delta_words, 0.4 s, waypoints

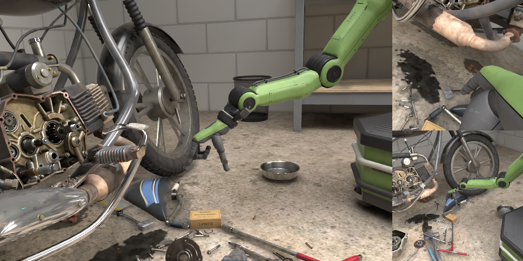R 13 344 992, -5 99 -15, -100 -5 1, 72, tips 15 -12 123, 16 105 124, 6 44 75, -10 40 66. Camera 519, -1 23 97, 100 4 0

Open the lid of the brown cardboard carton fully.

R down 95 tipaway 0 close 1t500500500i500500500m500500500r500500500
